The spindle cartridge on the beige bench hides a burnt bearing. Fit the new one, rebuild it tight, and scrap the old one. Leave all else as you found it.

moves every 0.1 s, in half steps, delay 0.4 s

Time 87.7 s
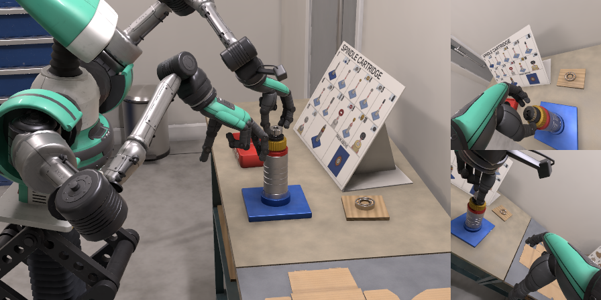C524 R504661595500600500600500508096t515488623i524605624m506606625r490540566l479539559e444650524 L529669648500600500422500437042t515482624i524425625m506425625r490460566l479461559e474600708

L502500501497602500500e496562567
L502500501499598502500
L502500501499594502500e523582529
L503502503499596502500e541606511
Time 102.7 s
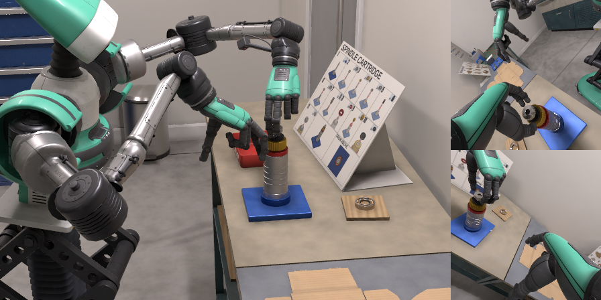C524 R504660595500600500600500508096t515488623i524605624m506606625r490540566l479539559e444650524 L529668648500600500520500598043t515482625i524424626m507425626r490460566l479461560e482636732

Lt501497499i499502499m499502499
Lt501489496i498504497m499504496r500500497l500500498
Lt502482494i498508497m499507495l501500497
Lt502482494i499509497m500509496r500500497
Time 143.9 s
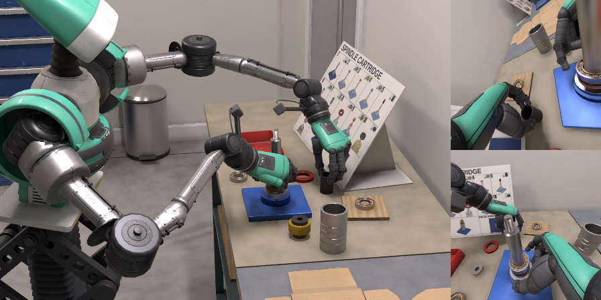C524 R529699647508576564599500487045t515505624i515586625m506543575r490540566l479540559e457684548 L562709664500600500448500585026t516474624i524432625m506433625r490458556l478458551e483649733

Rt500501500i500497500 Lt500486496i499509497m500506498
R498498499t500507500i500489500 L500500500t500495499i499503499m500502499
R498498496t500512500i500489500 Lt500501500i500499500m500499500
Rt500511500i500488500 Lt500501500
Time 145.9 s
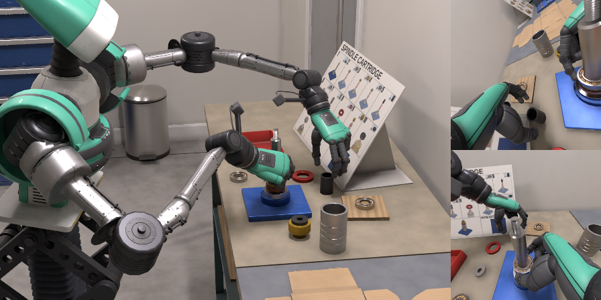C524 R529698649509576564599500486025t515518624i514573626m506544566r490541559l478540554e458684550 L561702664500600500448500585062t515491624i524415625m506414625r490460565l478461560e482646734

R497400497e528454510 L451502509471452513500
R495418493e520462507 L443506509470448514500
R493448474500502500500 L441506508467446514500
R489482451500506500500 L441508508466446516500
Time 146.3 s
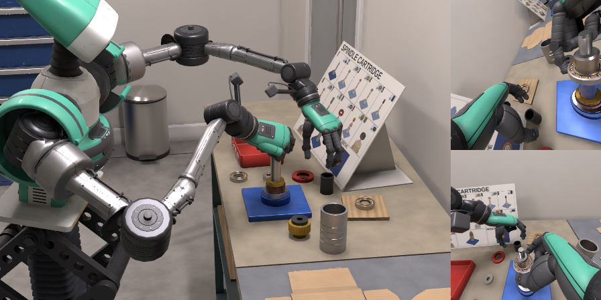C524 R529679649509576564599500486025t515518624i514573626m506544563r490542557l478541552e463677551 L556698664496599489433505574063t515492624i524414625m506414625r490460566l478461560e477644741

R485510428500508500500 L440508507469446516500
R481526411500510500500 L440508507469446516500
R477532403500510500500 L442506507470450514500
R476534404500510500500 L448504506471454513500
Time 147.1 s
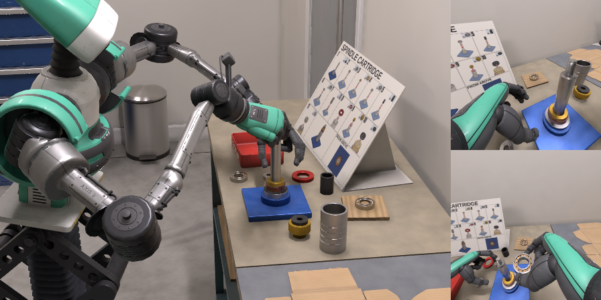C524 R525666628514576563598500478026t515518624i514573626m506545563r490542556l478542551e456671538 L532699666505583445400507501063t515492624i524414625m506414625r490460566l478461560e454648761

R492594460500512500500
R494600476500512500500
R496600489499510502500 L500500500
R498592496499510502500
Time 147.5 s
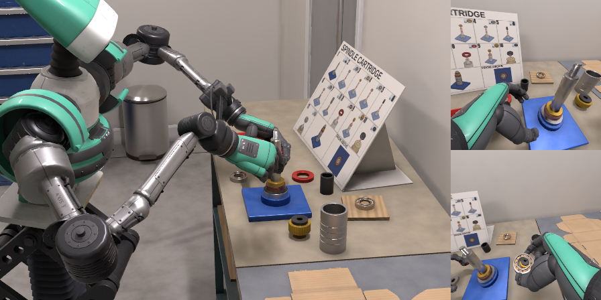C524 R521678610520576561595500469026t515518624i514573626m506545563r490542556l478542551e438673525 L525700666513576437402501481063t515492624i524414625m506414625r490460566l478461560e449650763

R499572502500508500500
R499548502498506499500
R500524500
hold
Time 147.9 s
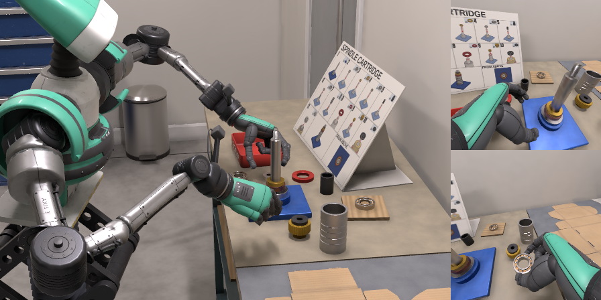C524 R520700603525576559592500461026t515518624i514573626m506545563r490542556l478542551e427676522 L525700666513576437402500481063t515492624i524414625m506414625r490460566l478461560e449650763

hold
hold
hold
hold
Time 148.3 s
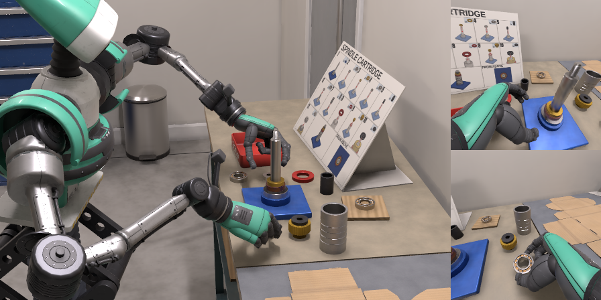C524 R520711603528577558590500457026t515518624i514573626m506545563r490542556l478542551e425681524 L525700666513576437402500481063t515492624i524414625m506414625r490460566l478461560e449650763

Lt500502501i499497501m499505499
Lt500508501i496490501m499522490
Lt500515500i493485500m499536472
Lt500517498i493485497m500535460
Lm502520461
Lt500506498
hold
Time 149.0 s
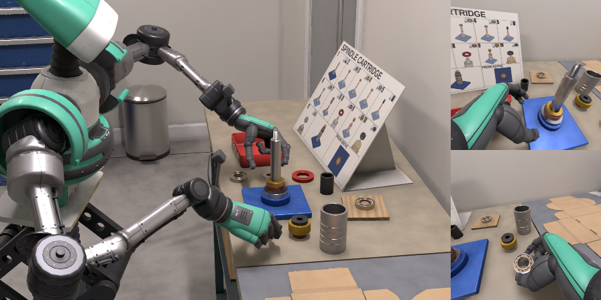C524 R520711603528577558590500457026t515518624i514573626m506545563r490542556l478542551e426681524 L525700666513576437402500481064t515495625i523410626m506422623r490460566l478461560e449650763

Li499499500m500500497
hold
hold
hold
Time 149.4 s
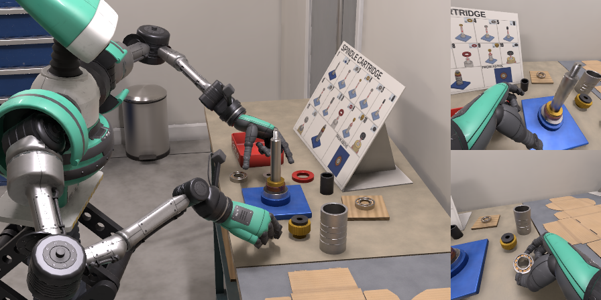C524 R520711603528577558590500457026t515518624i514573626m506545563r490542556l478542551e426681524 L525700666513576437402500481070t515511623i516395624m506456577r490460566l478461560e449650763

hold
R498516499 L500510487t500492502i500508502
R498532499 L505520473t500486502i500514502
R500532500 L508524460t500483501i500517501
R500522500 L508520450t500488500i500512500
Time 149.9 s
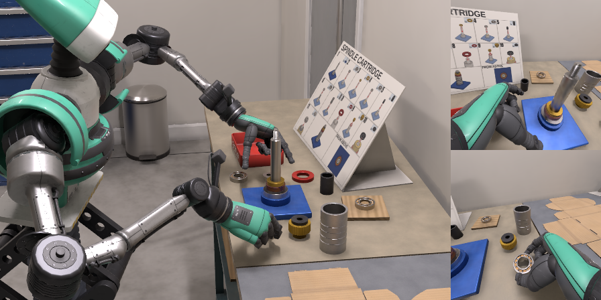C524 R520711603528577558590500457026t515518624i514573626m506545563r490542556l478542551e426681524 L525700666513576437402500481072t515512623i515394623m506456575r490460566l478461560e449650763

L509512445t500499500i500502500e554504464
Re496508505 L510506448t501490500i501511500m500500498r500500499l501500498e551500464
R500510500t499520496r500501500 L509502458502498501500t500497500i500502500m500500499r500500501l501500500
L506500468m500501500
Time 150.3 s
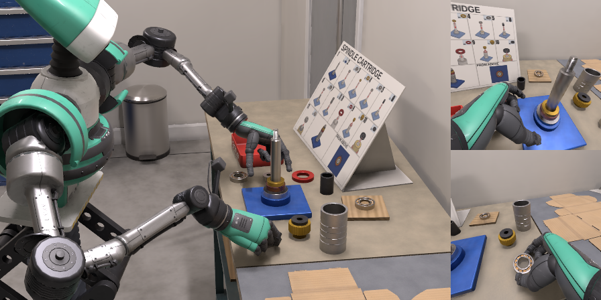C524 R520716603528577558590500457026t515518624i514573626m506545563r490542556l478542551e425683525 L526703661512576436402500481052t515499625i515408626m506456575r490460566l478461560e454651761

L506498484m500500501r500500501l500500501
hold
hold
hold
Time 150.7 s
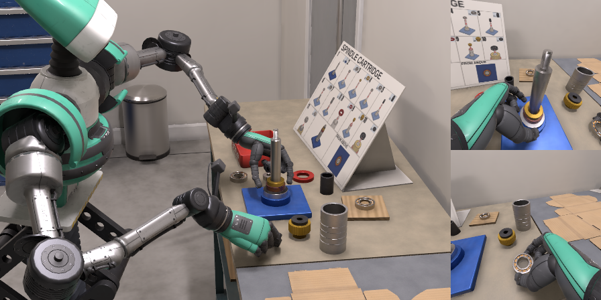C524 R520716603528576558590499457026t516518624i515572626m506545563r490542556l478542551e424683525 L528705650512576437402500481038t515490625i515418625m506456573r490460565l479461559e465652753

L500500500
hold
hold
L503500500
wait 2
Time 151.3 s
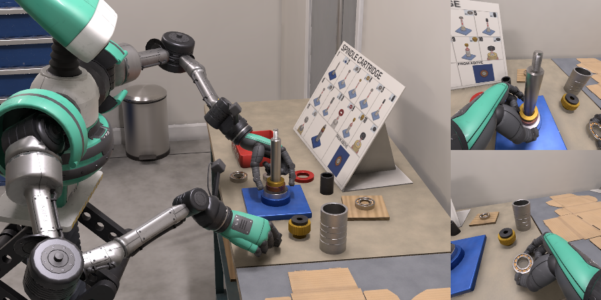C524 R520716603528576558590499457026t516518624i515572626m506545563r490543556l478542551e424683525 L529705648512577437402500481041t515492624i515415625m506456574r490460566l479461560e467652752

hold
R499504502t499510499i502489498 Lt500495500i500506500
R499500502t500499500i500499500 Lt500489500i500512500
Ri500501500 Lt500488500i500512500
Rt500499500i500502500 Lt500490500i500512500
Rt500499500i500503500 Lt500501500i500501500
Rt500498500i500503500 L500500500t501494499i501507499m500500498r500499498l500500498
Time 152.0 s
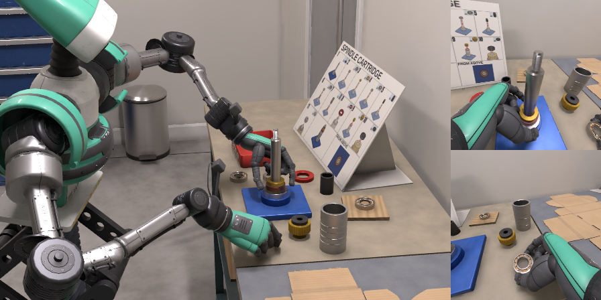C524 R520716603528577558590500457026t516518624i515573626m506545563r490543556l478542551e424683525 L529705648512577437402500481040t515491624i515416625m506456574r490460566l479461560e467652752

Rt500492500i500510500m500499504r500499502l501498502 Lt501486497i502515496m500500497r500500497
Rt499488499i500515499m500498507r500498506l500499503 Lt501481496i502518495m500500497r500500497l501500497
Rt499488499i500514499m500499509r500499505l501498506 Li502517496m500500497r500500497
Rt499491499i500507499r500499503 Lt502479496i503520496m500500497r500500497l501499497
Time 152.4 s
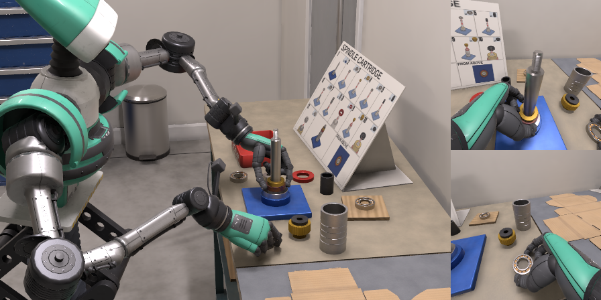C524 R520716603528577558590500457029t516515625i515575626m506545563r490543556l478542551e424683525 L529705648512577437402500481028t514483625i515425626m506456574r490460566l479461560e467652752

Rt499495500i500499500m500501504r500500502l500500503 L500496500m500500497r500500497
Rt500501500i500496500r500500502l500500502 L500478500i502521495m500500497r500500497l500500498
R500494500t500504501m500500502r500500502l500500502 L500456500m500500497r500500497l500500498
R500476500t500506500r500500502 L497432500
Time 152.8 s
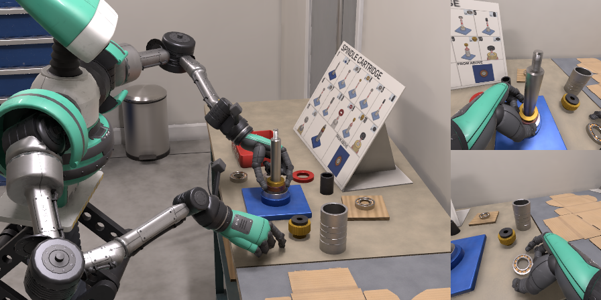C524 R520716603528577558590500457046t516505624i515588625m506543569r490541561l478540555e424683525 L529705648512577437402500481026t515482624i515427625m506456571r490460563l479461557e467652752

R500454500r500500502 L497414500m500500497r500499497l500499498
R502442504t500503500 L497402500e495460503
R508442512500498500500r500499501 L500396500e496456502
R524460533500496500500r500499501 L498396499i503520495m500499498r500499499l500499499e497462500
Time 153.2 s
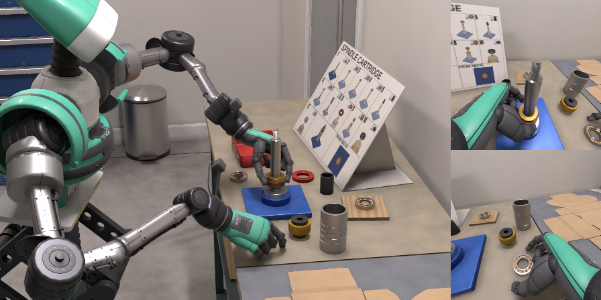C524 R520716604528577558590500457049t515502624i515587625m506544573r490541563l478540558e424683525 L529702648512577437402500480026t514482624i516427625m506456567r490460560l479460554e467651752

R540484555500496500500t500501500 L497402500e497468500
R552496572502496501500 L497418503e496476502
R558498580501494498500 L498438509r499499499e493482505
R566498581 L499462517498498499500e488490505
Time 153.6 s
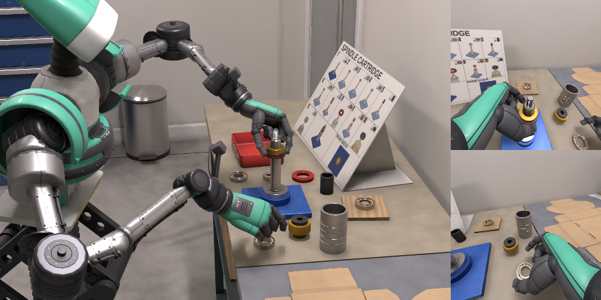C524 R521705605527577558590500457043t515507624i515586625m506543574r490541565l478539559e427681525 L529681648513577437402500480025t515482624i515428625m506456564r490459557l478459552e465643753

R571500575500496500500 L498484527498496499500
R580496564500496500500 L497502544499490502500
R587500552500496500500 L494518560499486502500
R597498537501496498500 L493524577500482500500
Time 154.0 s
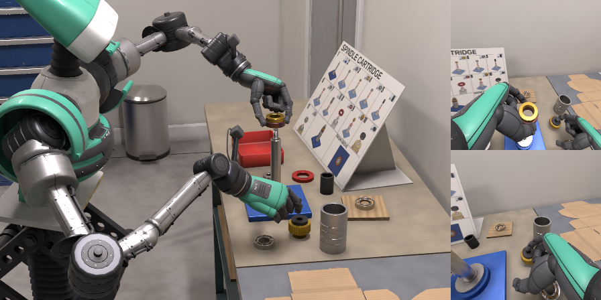C524 R532703619525576559592500461042t515508624i515586625m506543574r490540566l479539559e442687537 L529663649513577437402500480026t515482624i515427626m506455563r490458556l478458551e464637753

R600500524501496498500 L493530590500480500500
R602498512500496497500 L491532594500478500500
R601498504500498497500 L490532596500478500500
R592502502501498498500 L490532599500478500500
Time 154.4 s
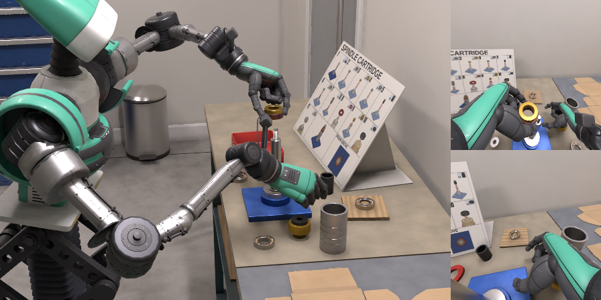C524 R548703634522577560594501465042t515508624i515586625m506543574r490540566l479539559e457687553 L528663658517576438404500474026t515482624i515427626m506455563r490458556l478458551e458639758

R581504500501498498500e538454558 L492532597500478500500
R554514498 L492532597502478501500
R528522495 L490532596502480501500e423520511
R509518495 L490530596500480500500e424520507
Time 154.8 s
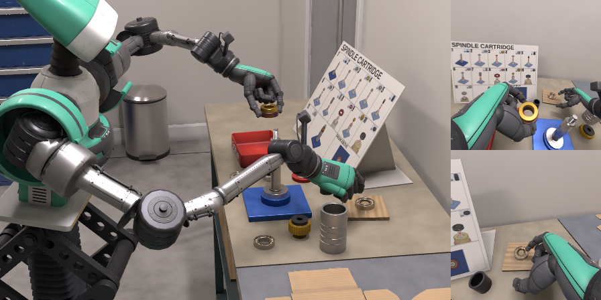C524 R570703639520577561595501468042t515508624i515586625m506543574r490540566l479539559e469679567 L527670679527576441409500458026t515482624i515427626m506455563r490458556l478458551e441645766

L492530597500478500500e430516499
R500498497498500499500 L492530597500478500500e434510497
L492534597500478500500e443510494
L492532597500476500500
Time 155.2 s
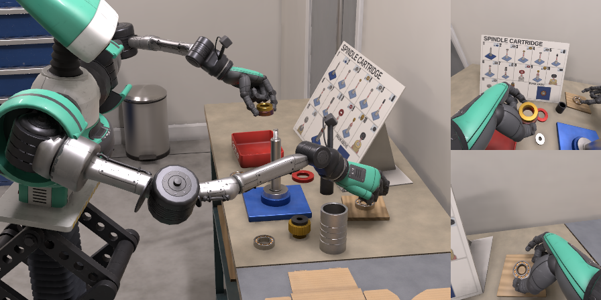C524 R582706639519576562595501470042t515508624i515586625m506543574r490540566l479539559e474673577 L525677701536576446417500444026t515482624i515427626m506455563r490458556l478458551e423649769

L492532597500476500500
L491530594500478500500
L491530592502480501500
L493526580502480501500e478504495
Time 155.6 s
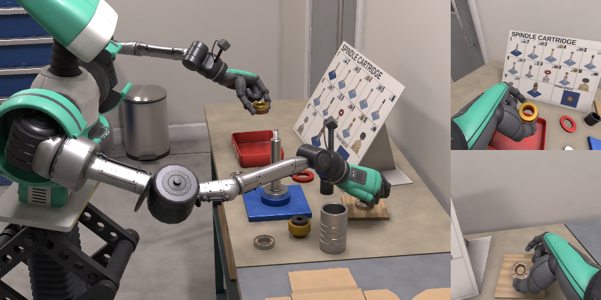C524 R583706639519577561595500470042t515508624i515586625m506543574r490540566l479539559e474673577 L524684722544576453427500431026t515482624i515427626m506455563r490458556l478458551e408652769

L494520563500480500500e488510495
L497514541500480500500
L497512529500482500500
L497522534500484500500
